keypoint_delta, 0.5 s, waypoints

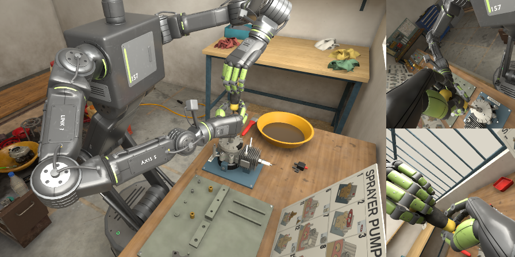R 120 404 654, 30 1 95, 95 2 -30, 10, tips 20 31 123, 31 60 125, 4 54 122, -10 43 56, -22 41 51. L 118 335 655, 0 100 -1, 82 1 57, 12, tips 24 -40 122, 24 -64 125, 2 -69 125, -13 -62 121, -28 -64 109. Base. Camera 1476, -1 60 80, 100 2 0

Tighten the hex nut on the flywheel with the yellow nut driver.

R527498489460497503442495518t494526490i490480492m501496498r500500500l501500500 L500499500488500498514500505t482483491i497517494m503513495r501504499l500500500 B500500500
